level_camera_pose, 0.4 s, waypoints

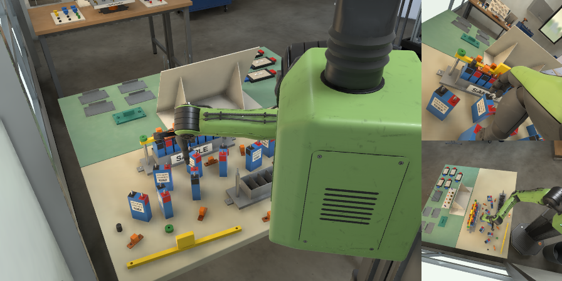R -107 712 900, 2 100 9, -16 -8 98, 74, tips 15 3 125, 24 91 126, 6 91 125, -10 40 66. Base. Camera 879, -3 60 80, 100 4 0
R473678475502600509484492598074t500500500i500500500m500500500r500500500 B500500500

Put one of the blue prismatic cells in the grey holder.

R474678475502600509484491598074m501501500r500500501 B498500592
